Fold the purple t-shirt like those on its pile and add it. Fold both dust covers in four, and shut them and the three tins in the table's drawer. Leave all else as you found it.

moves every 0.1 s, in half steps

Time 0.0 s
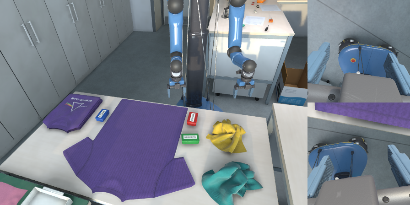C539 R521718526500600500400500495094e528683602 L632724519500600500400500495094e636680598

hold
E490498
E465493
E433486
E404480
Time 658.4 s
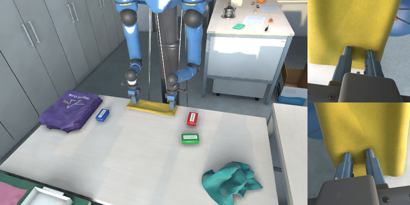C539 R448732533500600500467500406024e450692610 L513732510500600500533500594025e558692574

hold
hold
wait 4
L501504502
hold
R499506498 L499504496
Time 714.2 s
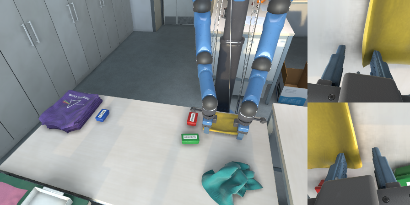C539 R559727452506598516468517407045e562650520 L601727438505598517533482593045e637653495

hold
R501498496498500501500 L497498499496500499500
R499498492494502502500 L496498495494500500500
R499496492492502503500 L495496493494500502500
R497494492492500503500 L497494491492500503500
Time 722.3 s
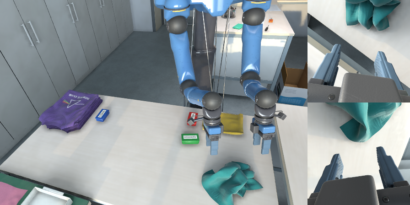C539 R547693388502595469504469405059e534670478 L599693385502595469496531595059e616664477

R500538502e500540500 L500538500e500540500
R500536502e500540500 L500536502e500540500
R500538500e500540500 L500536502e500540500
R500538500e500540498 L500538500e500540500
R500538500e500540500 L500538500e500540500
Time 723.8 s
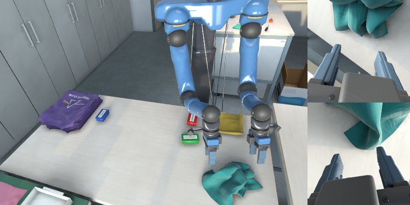C539 R547709388501596470498470404059e534687476 L599709385502595470495530595059e616681476

R498506498504520496497 L498502502504496500500
R498506496504522498500 L498504502504496500500
R500506496506524496500 L496504502504496502497
R500506496506526496500 L496504502506494502500
R498506496506528496500 L498504502506494500500
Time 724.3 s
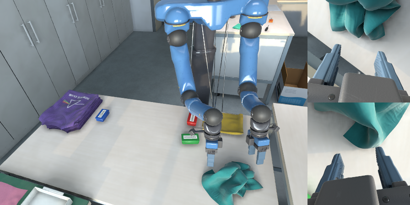C539 R547711387498597476476476406056e535684474 L598710386502597474490526596058e615679475

R500506496506530496500 L496506502506496500500
R500508496508532494496 L496506502506496500500
R500508496508532494500 L496504502506494502500
R498506496508532496500 L496504502506494502497
R500508498508532496500 L498506502506494500500
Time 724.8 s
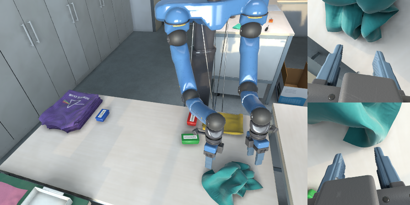C539 R547713385496599484448484416052e536680470 L597712386502598480485520597053e614676473

R500508496506532494497 L496506502506494500500
R500508496506532494500 L496504502506494500500
R500506496508530496500 L496504502506494500500
R500506496508528496500 L496504504506494502500
R502506496506528496497 L496504504506496502497
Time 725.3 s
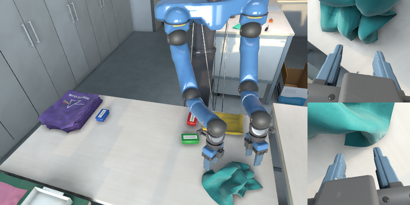C539 R547715384496600493425492435049e536675465 L596714387503599486479514597053e614673470

R502506496506528496500 L498504502504496500500
R500506496506526496500 L496504502504496500496
R500504496504524496500 L496504502504496500500
R500504498504520496500 L498502502504496500500
R500504498504518496500 L498502502504496502500
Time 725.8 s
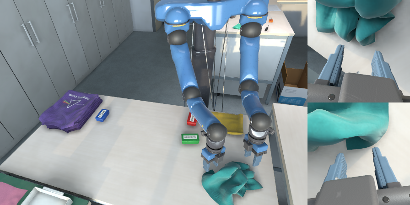C539 R547717383498600498412498453046e536670462 L595715387503599490476510597049e613671469

R500504498502516498497
L500500500
R500498500500502500497 L500500500
R500498500500500500497
hold
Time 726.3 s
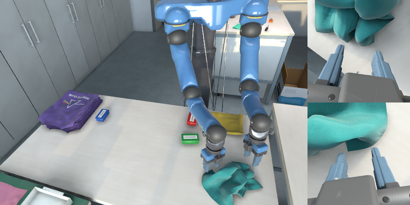C539 R547718383500600500408499461043e535669461 L595715387502600491475509596049e613671469

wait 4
R502498502 L500500502
hold
hold
R500500502
hold
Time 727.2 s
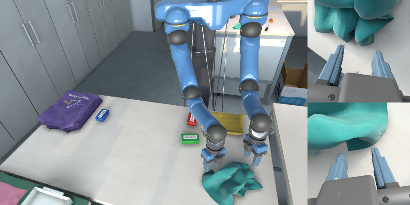C539 R547718383500600500408499461043e536669461 L595715387502600491475509596049e613671469

L500500500502498500497
R498504500 L496504500
R498508500 L492508500504500500500
R496512500502500498500 L490514500506500500500
R496514500 L488518499508500502494
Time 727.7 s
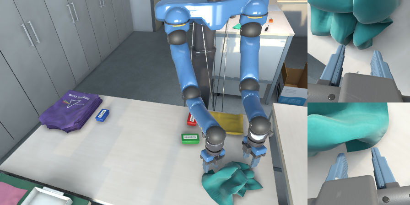C539 R547720383500600501408501461043e535669461 L593718387502600496474505596042e612668467

R496516500 L490520500508500502500
R498518500 L494520502508500502500
R500518500 L496520502
R500520500 L500522502502500500500
R500520502 L500524500
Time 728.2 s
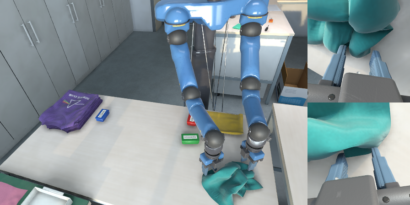C539 R546725383500600501408501461043e535669461 L592724387501600501474499596042e612663464

R500518500 L500522500
R500518500 L500520500
R500516500 L500518500
R500514502 L500516500
R500510502 L500512502
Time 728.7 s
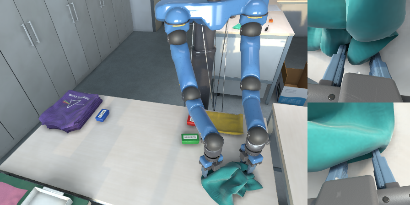C539 R546730383500600501408501461043e535670461 L592730387501600501474500596042e612662464

L500506502
hold
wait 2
R500500500 L500500500
R500504500 L500504500
R500508500 L500508500
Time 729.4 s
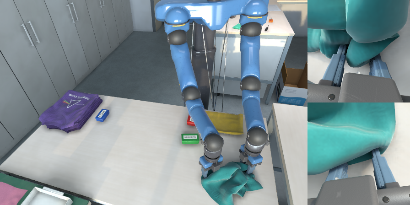C539 R546731383500600501408501461043e535670461 L592730387501600500474500596042e612662464

R502512500 L500508500
R502512500 L500508500
R500510500 L500508502
R500512502 L500508500
L500508500
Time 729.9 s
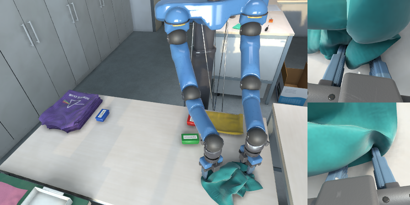C539 R546732383500600500408500461043e535669461 L592732387500600500474500596042e611661463

L500510500
R500514502
hold
L500512500
R500514502502500500495 L500512500502500500493
hold
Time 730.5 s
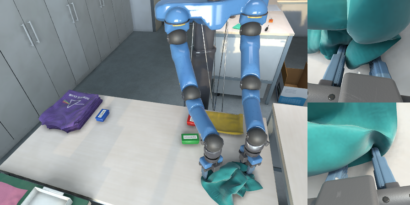C539 R546732383500600500408500461043e535669461 L592732387500600499474501596042e611661463

R500514502502500500495 L502510502
L502510502504500500504
hold
L500512502
R500514500502500500494 L500512502502500500496
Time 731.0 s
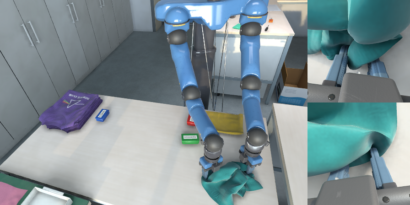C539 R546732383500600500408500461038e535669461 L592732387500600499474501596036e612661463

hold
hold
hold
R500514500500500500495 L500512504504500500494
hold
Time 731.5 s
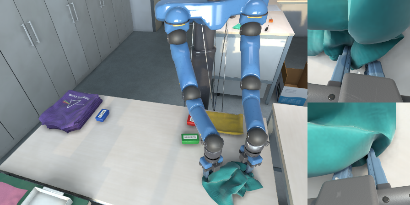C539 R546732382500600500408500461028e535669461 L592732387500600499473501596026e612661463

R500514502502500500495 L500512504504500500496
L500514504
R498514502502500500494 L502514504502500498494
hold
R498514500502500500495 L500512504504500500495
